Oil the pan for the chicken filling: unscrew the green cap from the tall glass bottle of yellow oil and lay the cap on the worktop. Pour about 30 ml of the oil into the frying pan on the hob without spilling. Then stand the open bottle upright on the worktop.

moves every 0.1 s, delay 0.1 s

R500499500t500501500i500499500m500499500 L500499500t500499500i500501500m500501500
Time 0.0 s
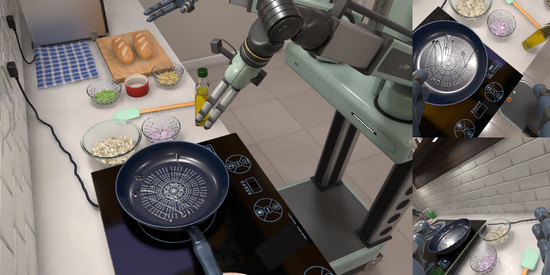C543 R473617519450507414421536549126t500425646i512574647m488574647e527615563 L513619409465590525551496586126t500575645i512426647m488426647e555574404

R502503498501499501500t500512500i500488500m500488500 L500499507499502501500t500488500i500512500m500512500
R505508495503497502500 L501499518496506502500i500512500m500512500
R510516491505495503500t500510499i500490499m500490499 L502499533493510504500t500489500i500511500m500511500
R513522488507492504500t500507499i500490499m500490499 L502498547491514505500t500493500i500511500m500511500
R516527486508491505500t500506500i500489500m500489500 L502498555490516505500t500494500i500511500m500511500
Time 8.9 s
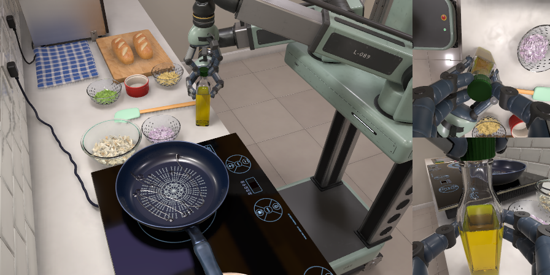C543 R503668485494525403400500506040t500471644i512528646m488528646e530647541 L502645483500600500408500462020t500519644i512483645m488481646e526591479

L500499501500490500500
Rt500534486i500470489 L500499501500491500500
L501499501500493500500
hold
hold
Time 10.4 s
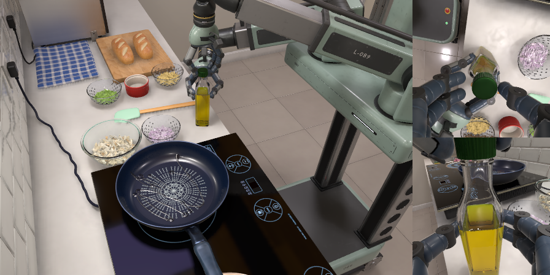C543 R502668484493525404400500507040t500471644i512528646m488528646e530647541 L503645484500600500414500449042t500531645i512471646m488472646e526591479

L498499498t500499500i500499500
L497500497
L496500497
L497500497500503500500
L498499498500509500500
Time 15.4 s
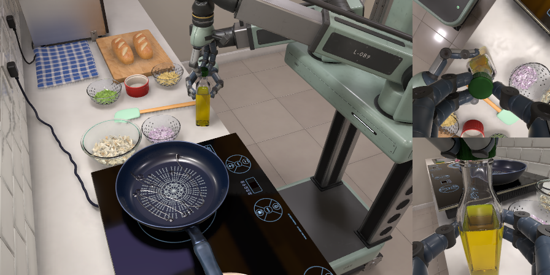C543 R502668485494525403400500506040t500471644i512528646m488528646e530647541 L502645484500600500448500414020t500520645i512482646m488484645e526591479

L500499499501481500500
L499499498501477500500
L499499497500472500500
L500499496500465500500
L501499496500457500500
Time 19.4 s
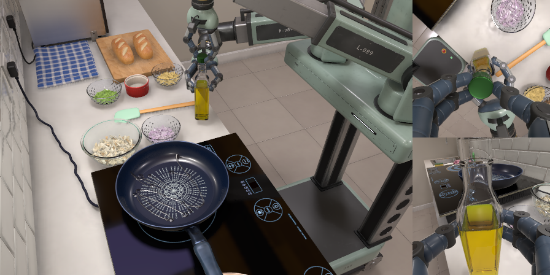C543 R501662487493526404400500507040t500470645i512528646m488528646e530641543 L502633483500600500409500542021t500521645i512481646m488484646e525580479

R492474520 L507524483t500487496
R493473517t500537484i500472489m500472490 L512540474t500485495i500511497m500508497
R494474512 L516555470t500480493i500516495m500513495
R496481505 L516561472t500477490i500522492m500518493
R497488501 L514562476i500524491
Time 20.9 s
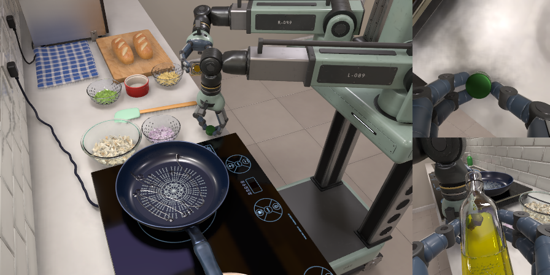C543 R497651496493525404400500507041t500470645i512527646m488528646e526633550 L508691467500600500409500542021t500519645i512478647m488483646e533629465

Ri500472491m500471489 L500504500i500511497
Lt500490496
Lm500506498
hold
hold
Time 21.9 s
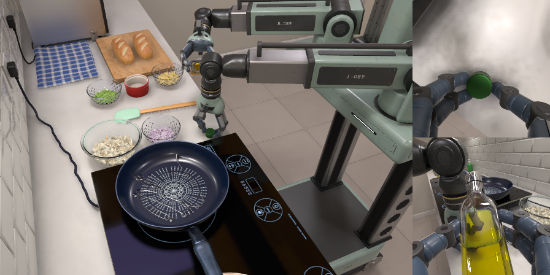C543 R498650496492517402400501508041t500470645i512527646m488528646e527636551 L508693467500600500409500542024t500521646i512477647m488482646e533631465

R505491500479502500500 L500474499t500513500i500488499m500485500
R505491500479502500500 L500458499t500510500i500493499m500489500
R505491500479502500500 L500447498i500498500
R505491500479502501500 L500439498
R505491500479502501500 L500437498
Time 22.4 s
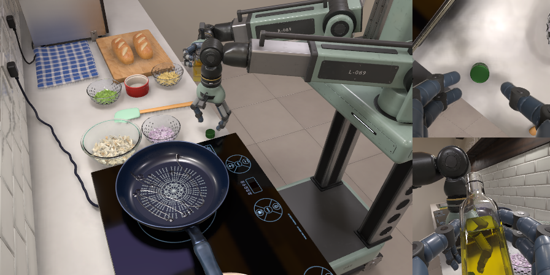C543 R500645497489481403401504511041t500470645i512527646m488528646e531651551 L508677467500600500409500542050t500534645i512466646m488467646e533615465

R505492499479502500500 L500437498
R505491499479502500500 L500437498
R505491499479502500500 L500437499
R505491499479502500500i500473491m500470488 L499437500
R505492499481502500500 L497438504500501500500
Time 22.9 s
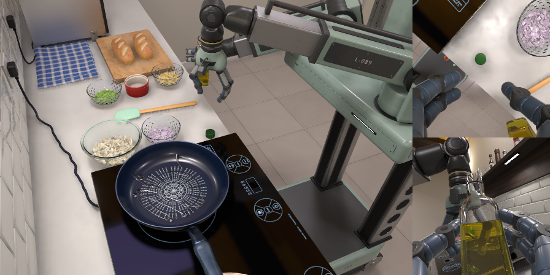C543 R502641497486452413401507512041t500470645i512527646m488528646e533660546 L508651466500600500409500542050t500534645i512467647m488467646e532596464

R504493499483502500500 L494440510500503500500
R503494499487501500500 L488446521500505501500
R502495499491501500500 L483454532500508502500
L480466543500510501500
L480476548501511501500
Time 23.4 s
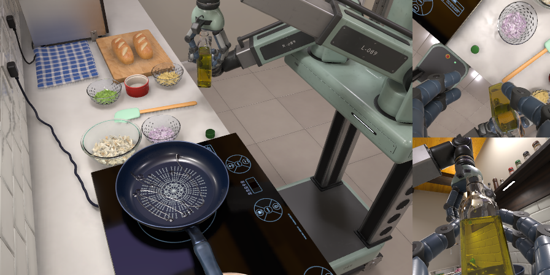C543 R503638497484432429401511512040t500470645i512527646m488527646e535668539 L503624475498600500412499548050t500534645i512467647m488467646e526572474

L489488546501508500500
L500496540501505500500
L509501530500503500500
L511503522
L509503514
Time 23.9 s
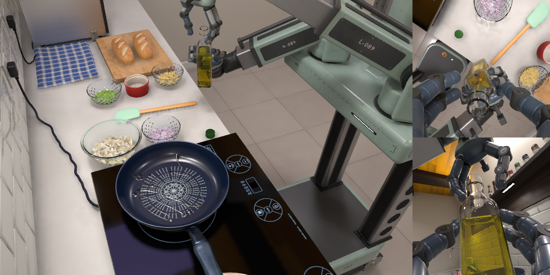C543 R503638497484432429401511512040t500470645i512527646m488527646e535668539 L500620492499600500418499557050t500534645i512467647m488467646e523569486

L507503509
hold
hold
hold
hold
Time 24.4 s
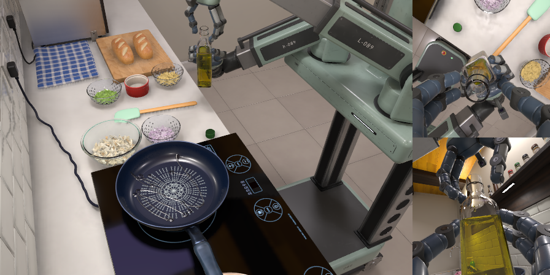C543 R503638497484432429401511512040t500470645i512527646m488527646e535668539 L503621497498600500418499557050t500534645i512467647m488467646e526570490

hold
hold
R501498499
hold
hold
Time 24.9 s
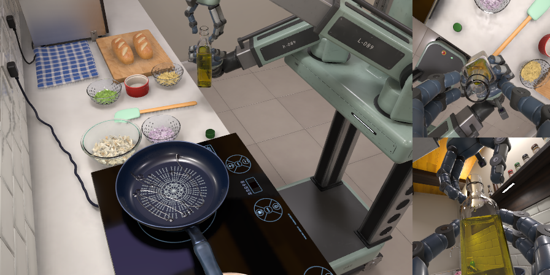C543 R503638497484432429401511512040t500470645i512527646m488527646e535668539 L503621497499600500418499557050t500534645i512467647m488467646e526570490

R501498499497500501500 Lt500496500i500505500m500504500
R501498499495500501500 L500498499
R501498498494500501500 Lt500496500i500505500m500504500
R500498498495500501500 Lt500496500i500505500m500504500
R500498499496500501500 Lt500496500i500505500m500504500
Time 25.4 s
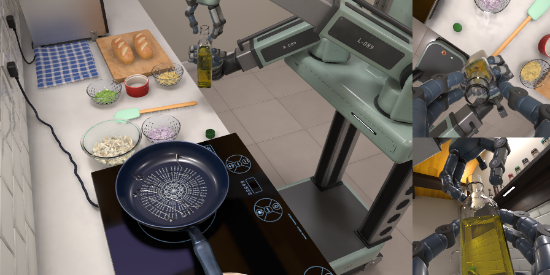C543 R503638497484428432401511512040t500470645i512527646m488527646e535669538 L503621497499600500418499557043t500531645i512471647m488470646e526570490

R500498499 Lt500496500i500505500m500504500
Lt500496500i500505500m500504500
Lt500496500i500505500m500504500
Lt500496500i500505500m500504500
Lt500496500i500501500m500504500
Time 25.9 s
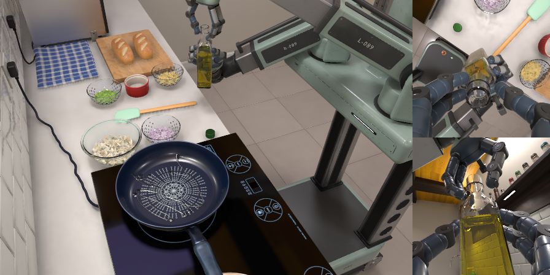C543 R503638497485426435401510511040t500470645i512527646m488527646e534671536 L503621497499600500418499557031t500525645i512478647m488476646e526570490

Lt500496501i500499500m500504501
Lt500496501i500499500m500504501
Lt500496500m500505500
Lt500494500m500500499
Ri500473492m500469487 L500499499t500489495i500509497m500510496
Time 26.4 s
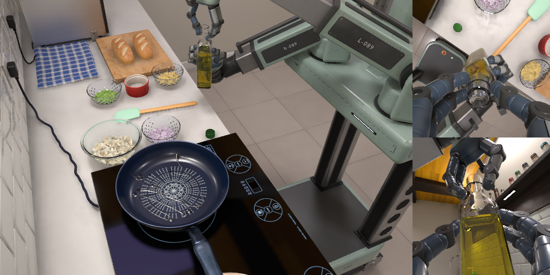C543 R503638497485426435401510511040t500470645i512527646m488527646e534671536 L503621497499600500418499557024t500520646i512478647m488480647e526570490

Lt500478489i500519493m500519492
Lt500475487i500522492m500523491
Rt500529489i500480494m500476491 Lt500477488
R501499499t500510498i500493499m500492498 Lm500521492
R501499500501500500500t500499500i500501500m500501500
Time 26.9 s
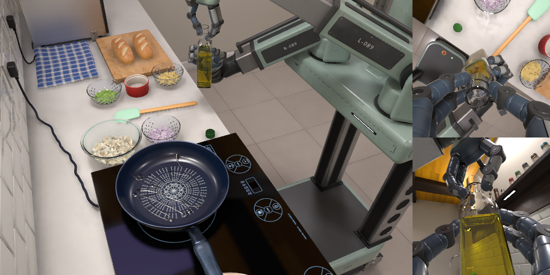C543 R503638497485426435401510512041t500470645i512527647m488527646e534670536 L503621496499600500418499557019t500516645i512479646m488481646e526570490

R501499500504499500500t500497500i500503500m500503500
R500498500509499500500t500495500i500504500m500504500
R500498500516498500500t500492500i500509499m500508500
R500499500523498500500t500495500
R500499501529497500500i500505500m500504501
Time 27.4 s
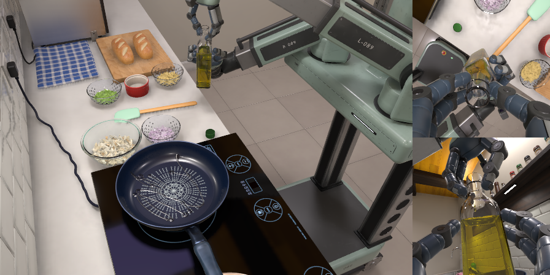C543 R503638497486433427401509511052t500464645i512533647m488533646e534667540 L502622496499600500418499557019t500516645i512479646m488481646e526570490

R500500502532497500500i500501500
R500499502534497499500
R500499501534497499500
R500498500534497500500
R500499500534497500500
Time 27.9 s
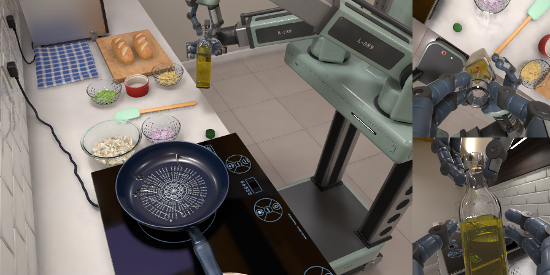C543 R503639497490480402400504509059t500461645i512537646m488537647e533643552 L502621497499600500418499557019t500516645i512479646m488481646e526570490

R500499500531497500500
R500499499527497499500
R500499499520498500500
R500499499513499500500
hold
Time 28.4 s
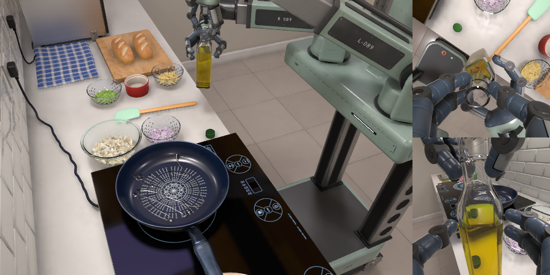C543 R503640497494520402400501506059t500461645i512537646m488537647e531627552 L503621497499600500418499557019t500516645i512479646m488481646e526570490

R501499499
R501499499501500500500
hold
hold
R501498499501499500500t500505500i500495500m500495499
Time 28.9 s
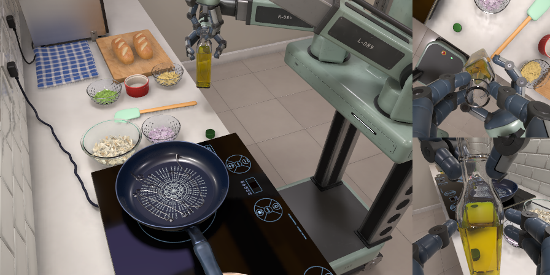C543 R503640497494526404400500506059t500461645i512537646m488537647e531624551 L503621497499600500418499557019t500516645i512479646m488481646e526570490

R501497499501499501500
R500497499502499501500i500495500m500495500
R500497499t500505500i500495500m500495500
R501498499501500501500i500495500
R501498500t500504500i500495500m500495500
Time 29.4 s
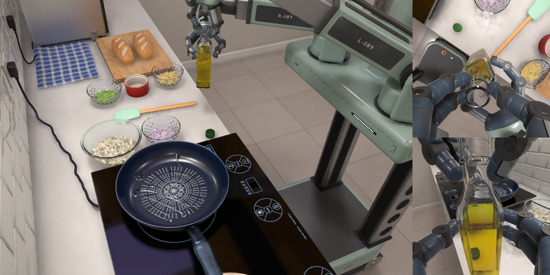C543 R503639497495528404400499505046t500468645i512531646m488531646e531623551 L503621497499600500418499557019t500516645i512479646m488481646e526570490

Rt500500501i500500501m500500501
Rt500513497i500490498m500490498
Rt500527491i500479494m500479494
Rt500536483i500471489m500471489
Rt500535484
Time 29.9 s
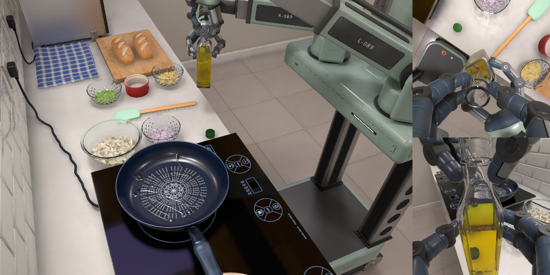C543 R503639498495528404400499505042t500470645i512529647m488529647e531623551 L503621497499600500418499557019t500516645i512479646m488481646e526570490

Rt500536483i500470489m500470489
Rt500535484
Lt500483492i500516494m500515494
Lt500494498i500506499m500505499
L501497499t500501500i500499500m500499500
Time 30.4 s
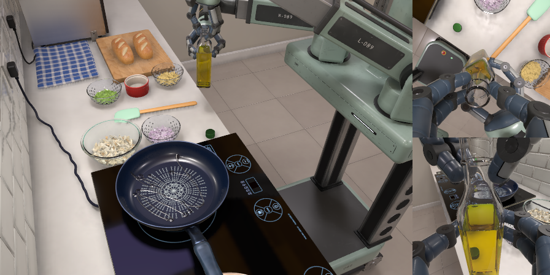C543 R503639497495528404400498505040t500471645i512529646m488529646e531623551 L502621497499600501418498557019t500517645i512479646m488481646e526570490

Lt500503500i500497500m500497500
Lt500504500i500495500m500495500
Lt500514500i500488500m500488500
Li500491500m500490500
Lt500509500i500495500m500494500
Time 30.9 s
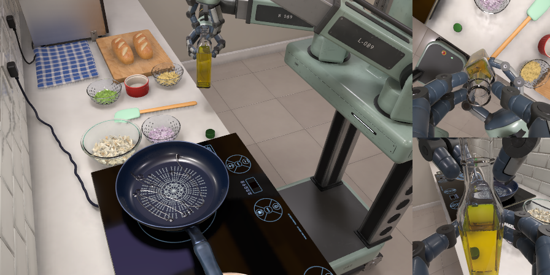C543 R503639498495528404400499505040t500471645i512529646m488529646e531623551 L503621496499600500418499557032t500524645i512474647m488475647e526570490

hold
hold
hold
hold
L500498498
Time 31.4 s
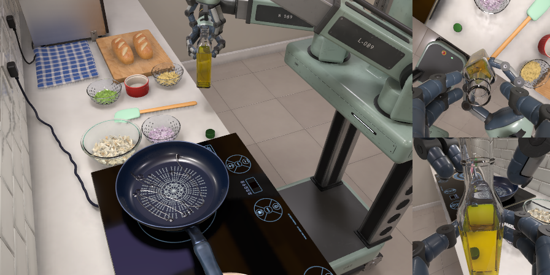C543 R503639497495528404400499505040t500471645i512529646m488529646e531623551 L503621496499600500418499557046t500532645i512468647m488469647e526570490

L495497492501500501500
L490496483501500502500
L484494468501499504500
R500497497 L482493454501497506500
R500491489500500499500 L489495443500495507500
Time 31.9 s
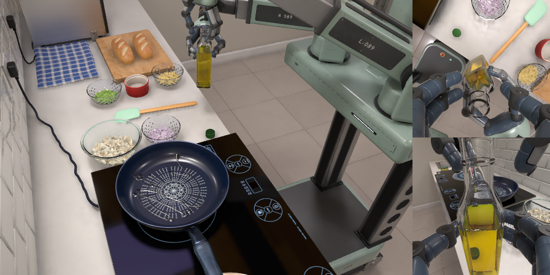C543 R503639498495528404400499505040t500471645i512529646m488529646e531623551 L499620491496600501418496557046t500532645i512468647m488469647e524569485

R499484478499500498500 L500499439499493506500
R500478463497501496500 L508503437499491506500
R500475451497500493500 L511504437498490506500
R502478443497499488500 L512505437498490506500
R502483439498499485500 L512505438498491506500
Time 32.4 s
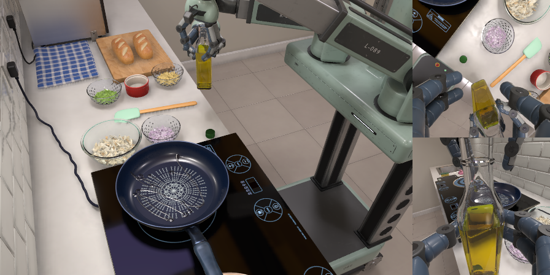C543 R503633486496526404400504505040t500471645i512529646m488529646e530619542 L498620464486599500413488547046t500532645i512468647m488469647e529570463

R504490438498498482500 L511505438498491506500
R505495438498498480500 L511505438498490506500
R506499439499497479500 L512505438498490506500
R506503441499497478500 L514505439498490506500
R505506443500497478500 L516505440498490505500
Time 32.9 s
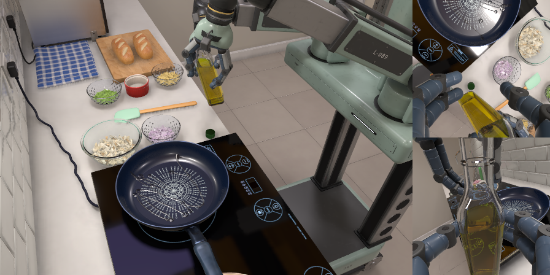C543 R505629458506523403405531501040t500471645i512529646m488529646e526617521 L503622436478597495408481534046t500532645i512468647m488469647e540574442

R505509445500497478500 L519505441498490505500
R505511447500498478500 L521506441498490504500
R505513449501498478500 L523506442498490504500
R505515451501498478500 L526507443498490504500
R505516452501498478500 L528507445497490504500
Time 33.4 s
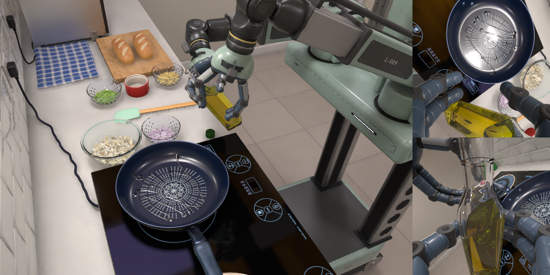C543 R508633433518519404421561498040t500471645i512529646m488529646e520622500 L512625408472595488405474520046t500532645i512468647m488469647e551578423

R505517453501497478500 L531507446497490503500
R505517454501497478500 L533507448497490502500
R504518455501498478500 L535507449498490502500
R504518458501498478500 L537507451498491502500
R503515470501499480500 L539508452497491501500
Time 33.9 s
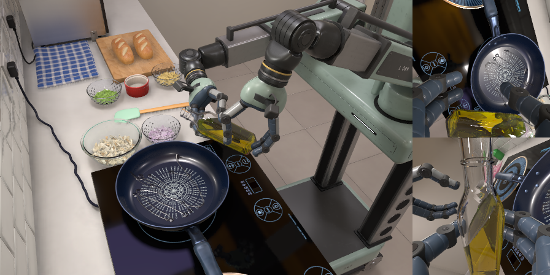C543 R510641411528513405447585496040t500472645i512529646m488529646e515632481 L526629383469593481405470506046t500532645i512468647m488469647e564582407

R502513483501499483500 L541508454497491501500
R501510494501500486500 L543508456497490500500
R501508499501500489500 L545508458498490500500
R500504501501500492500 L545509459498491500500
R500503501500500495500 L546509459498491500500
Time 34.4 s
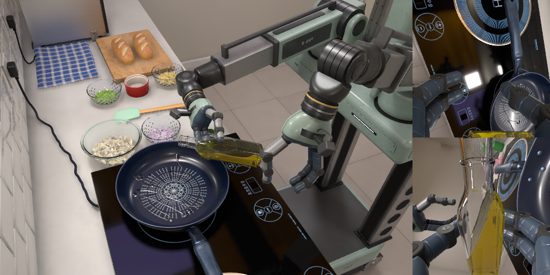C543 R511648402532507405470595497040t500472645i512529646m488529646e513640473 L545633362471592473405468493046t500532645i512468647m488469647e579587394

R500501501500500497500 L546508459498491499500
L545508461498491499500
L539507465498492499500
L533506472498493500500
L523503480498495500500
